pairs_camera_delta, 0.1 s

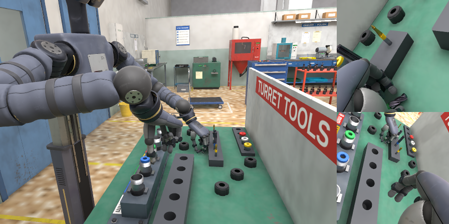R -20 105 566, 4 96 29, 51 -27 82, 52, tips 15 13 125, 23 80 125, 6 80 126, -10 41 66, -21 39 59. L 149 180 1042, 4 96 29, -77 -15 62, 12, tips 15 -28 124, 16 -66 125, 6 -43 74, -10 -40 66, -21 -39 60. Base. Camera 494, -4 -96 -29

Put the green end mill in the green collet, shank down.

R: position x=+0 y=+0 z=+0 grip=+1 thumb thumb_x=+0 thumb_y=+0 thumb_z=+0 index index_x=+0 index_y=+0 index_z=+0 middle middle_x=+0 middle_y=+0 middle_z=+0 ring ring_x=+0 ring_y=+0 ring_z=+0 little little_x=+0 little_y=-1 little_z=-1 | L: position x=+0 y=+2 z=+1 grip=-4 thumb thumb_x=+0 thumb_y=-2 thumb_z=+0 index index_x=+0 index_y=+4 index_z=+0 middle middle_x=+0 middle_y=+0 middle_z=+0 ring ring_x=-1 ring_y=+0 ring_z=+0 little little_x=-1 little_y=+0 little_z=-1 | base forward=+0 left=+0 turn_left=+0.0
